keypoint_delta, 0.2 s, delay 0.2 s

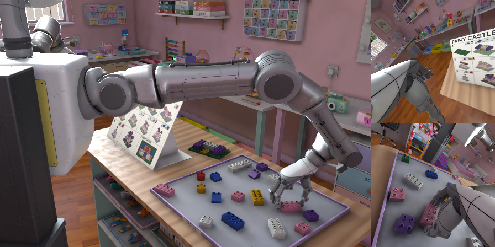R 328 605 885, 0 100 0, -100 0 -3, 57, tips 13 15 134, 26 88 135, 7 89 135, -11 43 68. L -463 319 1333, 0 100 0, -10 0 -99, 104, tips 9 10 133, 25 -112 135, 6 -113 135, -11 -113 131. Base. Camera 634, 0 36 93, 100 0 0

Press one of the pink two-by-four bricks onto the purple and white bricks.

R500493499484500500515500501t505546486i498475496m499477494r500501495 L500500500 B500500500
